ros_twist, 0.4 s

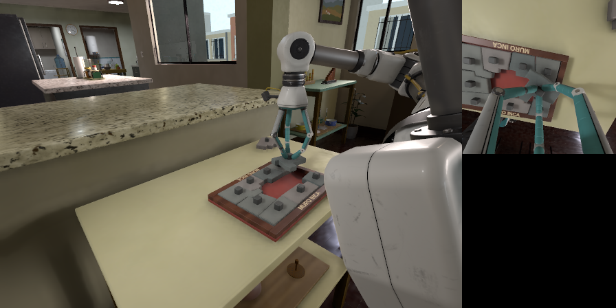R 499 -232 823, 0 0 -100, -19 -98 0, 13, tips 0 -10 199, 12 7 199, -13 8 199. Base. Camera 82 280 1104, 75 -53 -39, -59 -80 -4

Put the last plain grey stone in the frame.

twist: {linear: {x: -0.036, y: -0.001, z: -0.038}, angular: {x: -0.01, y: -0.01, z: 0.49}}
gripper: {position: 0.000}
thumb: {thumb_x: 0.000, thumb_y: 0.000, thumb_z: 0.000}
index: {index_x: 0.000, index_y: 0.000, index_z: 0.000}
middle: {middle_x: 0.000, middle_y: 0.000, middle_z: 0.000}
cmd_vel: {linear: {x: 0.000, y: 0.000}, angular: {z: 0.000}}
